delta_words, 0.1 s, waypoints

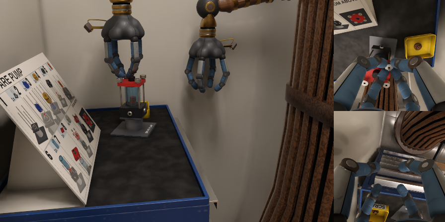R 144 279 1161, 0 100 0, -43 0 -90, 62, tips 0 -40 179, 41 0 179, -1 41 178, -40 0 179. L -138 195 1011, 0 100 0, -66 0 75, 14, tips 0 17 179, 17 -2 178, -3 -17 179, -17 1 179. Base. Camera 382, -1 31 95, 100 2 0

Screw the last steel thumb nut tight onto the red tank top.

R near 1 tipaway 0 open 1t500500500i500500500m500500500r500500500 L up 2 cw 14 open 1t500501499i501501500m502499500r499499500 B500500500
